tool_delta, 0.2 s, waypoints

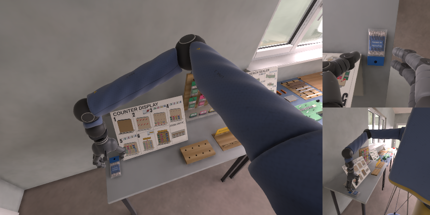R -261 736 347, 2 100 -5, -95 0 -30, 69, tips 0 -47 176, 15 44 178, -15 45 178. Base. Camera 1602, 0 70 71, 100 0 0

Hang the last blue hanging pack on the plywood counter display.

R501501533500500500501t500501500i500500500m500500500 B500500500
